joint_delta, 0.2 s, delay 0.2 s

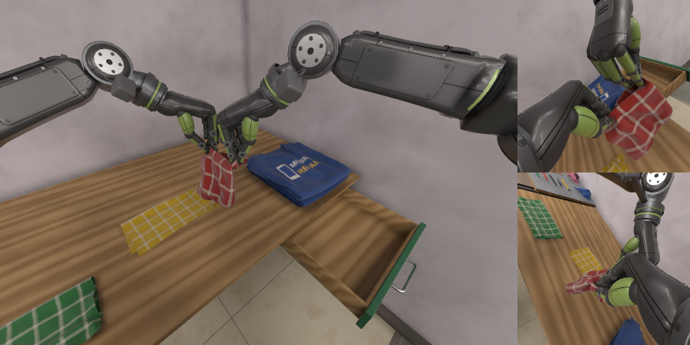R joints 119 25 -93 89 124 -57 -12, 454 46 1084, 3 10 -99, 25 96 10, 0, tips 15 41 125, 22 51 126, 4 48 126, -12 47 121, -28 49 109. L joints 113 45 -92 86 128 -61 -23, 517 112 1072, 0 -23 -97, -43 88 -21, 0, tips 15 -37 124, 21 -52 126, 4 -49 126, -13 -47 122, -28 -49 109. Torso joints 311. Base. Head 0 36. Camera 110 1 1295, 81 0 -59, 0 -100 0

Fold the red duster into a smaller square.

R465512473543463552507500t505542474i497475487m501488493 L458518484536480549485501t505459477i497526487m501514492r500500500l500500500 B500500500 E500501
